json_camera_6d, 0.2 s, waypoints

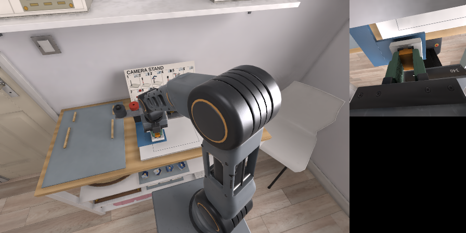R -80 65 655, 1 64 77, 97 -19 15, 21. Base. Head -15 50. Camera 737, 0 -64 -77
{"arm": {"position": [-0.080, 0.065, 0.655], "rotation": [-0.242, -0.747, 0.619, 0.970, -0.191, 0.150], "gripper": 0.021}, "base": [0.000, 0.000, 0.000], "head": [-0.261, 0.872]}

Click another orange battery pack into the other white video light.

{"arm": {"position": [-0.080, 0.067, 0.657], "rotation": [-0.242, -0.748, 0.618, 0.970, -0.190, 0.150], "gripper": 0.000}, "base": [0.000, 0.000, 0.000], "head": [-0.260, 0.872]}
